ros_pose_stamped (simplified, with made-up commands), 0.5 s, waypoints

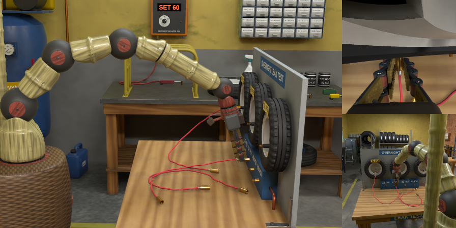R 846 -130 63, 27 -10 -96, -34 -94 0, 15. Camera 18 -1687 657, 32 92 -24, 95 -32 1
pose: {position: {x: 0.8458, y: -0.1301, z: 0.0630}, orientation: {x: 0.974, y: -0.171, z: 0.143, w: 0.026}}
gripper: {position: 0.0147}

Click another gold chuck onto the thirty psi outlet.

pose: {position: {x: 0.8412, y: -0.1292, z: 0.0611}, orientation: {x: 0.973, y: -0.170, z: 0.155, w: 0.026}}
gripper: {position: 0.0000}
